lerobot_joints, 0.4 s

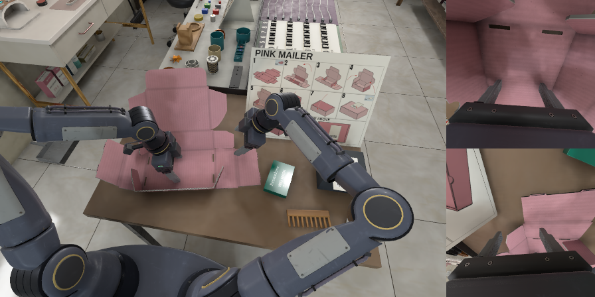R joints 47 52 77 89 -46 71 -66, 516 -163 48, 9 49 -86, -98 -10 -16, 80. L joints 4 33 40 108 -36 55 -24, 405 23 16, 4 -20 -98, 98 19 0, 80. Torso joints 410. Base. Camera 49 -205 677, 56 12 -82, 16 -99 -3
{"right_j1.pos": 46.8, "right_j2.pos": 52.2, "right_j3.pos": 77.4, "right_j4.pos": 89.4, "right_j5.pos": -46.3, "right_j6.pos": 70.6, "right_j7.pos": -65.8, "right_grip.pos": 72, "left_j1.pos": 3.7, "left_j2.pos": 33.1, "left_j3.pos": 40.1, "left_j4.pos": 107.6, "left_j5.pos": -36.4, "left_j6.pos": 54.7, "left_j7.pos": -23.6, "left_grip.pos": 73, "t1.pos": 410.4, "forward.pos": 0.0, "left.pos": 0.0, "turn_left.pos": 0.0}

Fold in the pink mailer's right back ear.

{"right_j1.pos": 45.8, "right_j2.pos": 51.1, "right_j3.pos": 77.9, "right_j4.pos": 94.9, "right_j5.pos": -47.3, "right_j6.pos": 67.3, "right_j7.pos": -60.3, "right_grip.pos": 72, "left_j1.pos": 3.6, "left_j2.pos": 34.1, "left_j3.pos": 39.2, "left_j4.pos": 108.4, "left_j5.pos": -37.5, "left_j6.pos": 53.1, "left_j7.pos": -23.0, "left_grip.pos": 73, "t1.pos": 410.3, "forward.pos": 0.0, "left.pos": -0.1, "turn_left.pos": 0.0}
